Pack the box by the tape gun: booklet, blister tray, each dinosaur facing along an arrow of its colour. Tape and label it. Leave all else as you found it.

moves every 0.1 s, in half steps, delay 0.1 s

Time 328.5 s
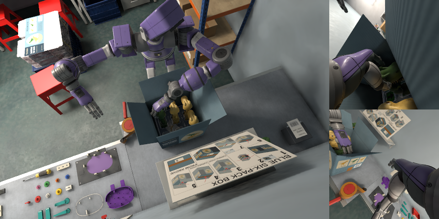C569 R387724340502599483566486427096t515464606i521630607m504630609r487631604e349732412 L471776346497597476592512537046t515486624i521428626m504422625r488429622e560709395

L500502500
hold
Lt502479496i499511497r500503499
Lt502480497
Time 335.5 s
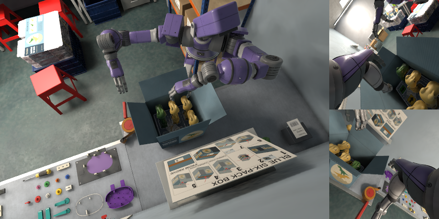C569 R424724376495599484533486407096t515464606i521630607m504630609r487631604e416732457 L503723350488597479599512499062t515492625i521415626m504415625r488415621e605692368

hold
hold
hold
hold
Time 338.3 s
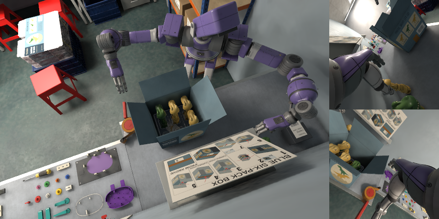C569 R423724376496599484533486407096t515464606i521630607m504630609r487631604e416732457 L615754305488593465599515508078t515500625i521407626m504407625r488407621e652727391

L570550460490490501500
L553538468491492499500
L533524479494494498500
L517510489
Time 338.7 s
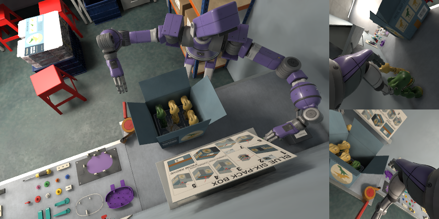C569 R424724376496599484533486407096t515464606i521630607m504630609r487631604e416732457 L629764296491590458598516513078t515500625i521407626m504407625r488407621e651730389

hold
hold
hold
L502512497e499494497
L504524493
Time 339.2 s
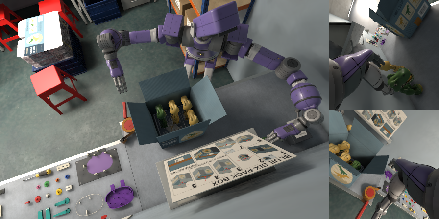C569 R423724376496599484533486407096t515464606i521630607m504630609r487631604e416732457 L631764295492590457598516514078t515500625i521407626m504407625r488407621e650730388

L505534489
L506544484
L502544482
L498540482
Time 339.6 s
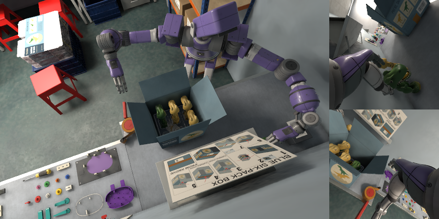C569 R423724376496599484533486407096t515464606i521630607m504630609r487631604e416732457 L632772293492590457598516514078t515500625i521407626m504407625r488407621e648731385

L497534483
L497528486
L498516492
L499508497
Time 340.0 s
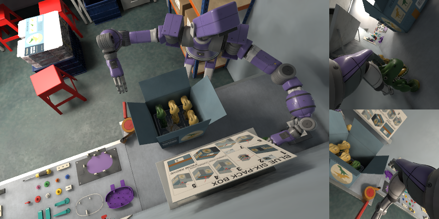C569 R423724376496599484533486407096t515464606i521630607m504630609r487631604e416732457 L631779290491590457598516514078t515500625i521407626m504407625r488407621e645734381

hold
hold
hold
Lt500498500i500501500m500503500r500503500
Lt500496500i500503500m500505500r500506500
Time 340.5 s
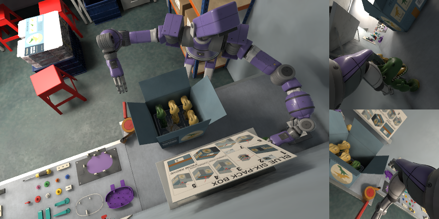C569 R423724376496599484533486407096t515464606i521630607m504630609r487631604e416732457 L631780289492590457598516514078t515500625i521407626m504407625r488407621e644735381

Lm500505500
Lt500496500i500503500m500505500r500505500
Lt500496500i500503500m500505500r500505500
Lt500496500m500505500r500505500
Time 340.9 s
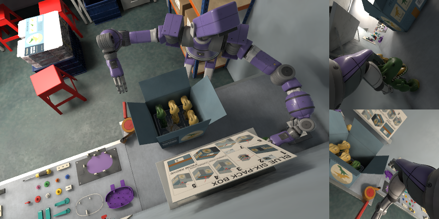C569 R423724376496599484533486407096t515464606i521630607m504630609r487631604e416732457 L631780289492590457598516514069t515496625i521410626m504413625r488413621e644735381

Lt500496500i500503500m500505500r500505500
Lt500496500m500505500r500505500
Lt500496500i500503500m500505500r500505500
Lt500496500i500503500m500505500r500505500
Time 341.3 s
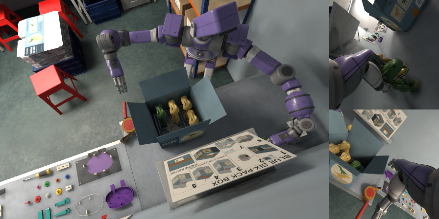C569 R423724376496599484533486407096t515464606i521630607m504630609r487631604e416732457 L631780289492590457598516514059t515491625i521414626m504419625r488420621e644735381

Lt500496500i500503500m500505500r500505500
Lt500501500i500503500m500500499r500505500
Li500504500m500499500r500505500
Li500504500r500505500
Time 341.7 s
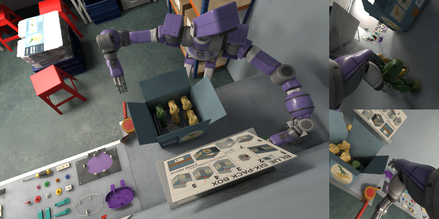C569 R423724376496599484533486407096t515464606i521630607m504630609r487631604e416732457 L631780289492590457598516514056t515490625i521417626m504421625r488426621e644735381

Li500504500r500504500
Li500505500r500504500
Li500506500r500504500
Li500506500r500505500
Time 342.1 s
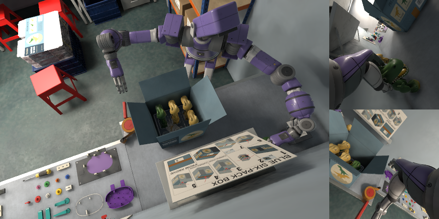C569 R423724376496599484533486407096t515464606i521630607m504630609r487631604e416732457 L631780289492590457598516514055t515491625i521423626m504420626r488431621e644735381

Li500507500r500499500
Lt500496500i500503500m500501500r500496500
Lt501487499i500505498m500504499
Lt501479498i499509498m500506499r500498500
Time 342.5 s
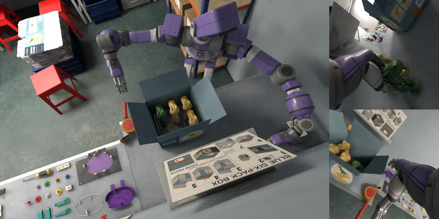C569 R423724376496599484533486407096t515464606i521630607m504630609r487631604e416732457 L631780289492590457598516514053t515492625i521427626m504421626r488430622e644735381

Lt501479497i499512497r500502499
Lt501479497i499515497m500508499
Lt501479497i500516497
Lm501509498
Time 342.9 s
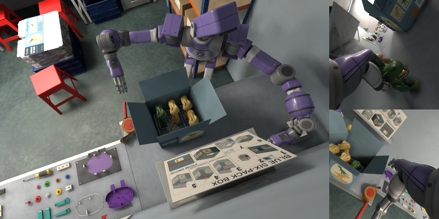C569 R423724376496599484533486407096t515464606i521630607m504630609r487631604e416732457 L631780289492590457598516514048t515488624i521427626m503422625r488430621e644735381

Lm501508498r500501500
hold
hold
L500498500
L500494500
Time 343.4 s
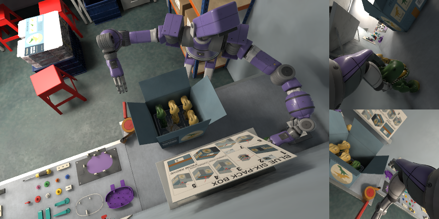C569 R423724376496599484533486407096t515464606i521630607m504630609r487631604e416732457 L631780289492590457598516514048t515488624i522428626m504423625r488430621e644735381

L500486500
L499476502500498500500
L497458508
L496438514504496501500
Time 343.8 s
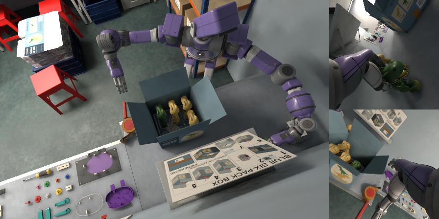C569 R423724376496599484533486407096t515464606i521630607m504630609r487631604e416732457 L631777289492590457598516515048t515488624i522428626m504423625r488430621e645734381

L492416523507494500500
L486400532509492501500
Re500502500 L484390538509490501500e518464527
L482386541512490501500e511462524
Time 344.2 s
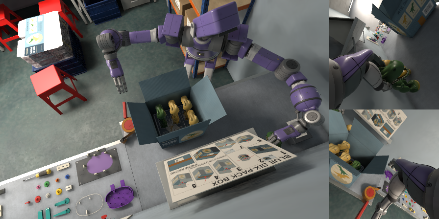C569 R423724376496599484533486407096t515464606i521630607m504630609r487631604e416732457 L629760294494592461597515520048t515488624i522428626m504423625r488430621e649728386

L482384541512490501500t502478496
L484386542512490501500
L482384541511490502500
L476390539512492501500
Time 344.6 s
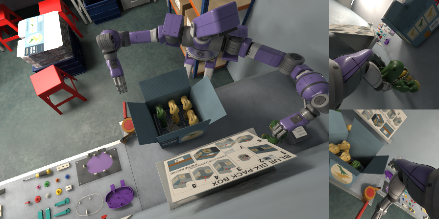C569 R423724376496599484533486407096t515464606i521630607m504630609r487631604e416732456 L626735303496595468595514528048t515488624i522428626m504423625r488430621e650721389

L463400538510496499500
L444410537507500497500e481456492
L423426535503506495500
L408440533502512494500
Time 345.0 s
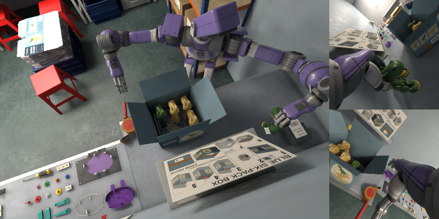C569 R424724376496599484533486407096t515464606i521630607m504630609r487631604e416732456 L617713312498597474594511533048t515488624i522428626m504423625r488430621e647712387

L395446531502514494500
L392450532502514494500
L392450532500516493500
L394450533500516493500
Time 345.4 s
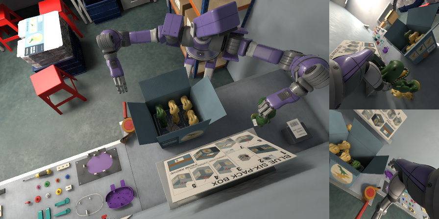C569 R424724376496599484533486407096t515464606i521630607m504630609r487631604e416732456 L596700320501597475597506524048t515488624i522428626m504423625r488430621e640704383

L394450533502514494500
L391448533502514494500
L392450532500516493500
L392450532499516494500e421446488
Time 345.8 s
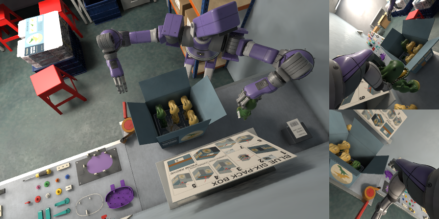C569 R424724376495599484533486407096t515464606i521630607m504630609r487631604e416732456 L572689327503597476599500513048t515488624i522428626m504423625r488430621e626695377

L393452530499514494500e416446497
L393454530499514494500e409450499
L388464524499510497500e406460500
L389478515497504501500e417472502
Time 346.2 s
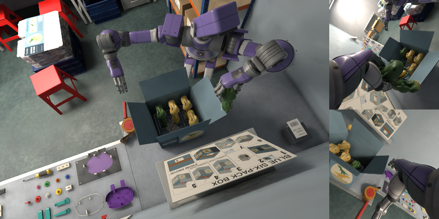C569 R424724376495599484533486407096t515464606i521630607m504630609r487631604e416732456 L548678334505597475600495501048t515488624i522428626m504423625r488430621e607683376

L385498503496500507500e429488498
L385512493493496510500e440498496
L384522487492492512500e443510488
L382526486493490514500e442518483
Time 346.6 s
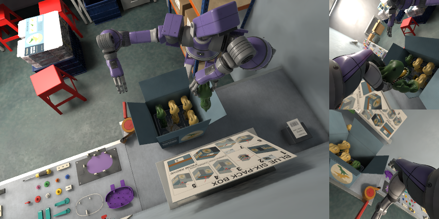C569 R423724376496599484533486407096t515464606i521630607m504630609r487631604e416732456 L523677335502596472600498501048t515488624i522428626m504423625r488430621e591679375

L380528485492488516500
L386526484492488516500
L391524487493490514500
L407522488492492512500
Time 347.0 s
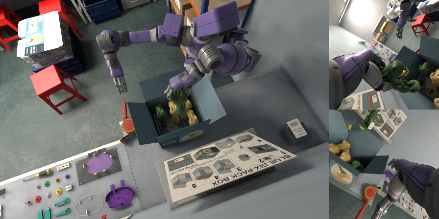C569 R424724376496599484533486407096t515464606i521630607m504630609r487631604e416732456 L497683332495594467599509509048t515488624i522428626m504423625r488431621e576682373

L430518489493494510500
L455510492496496507500
L479504496
hold
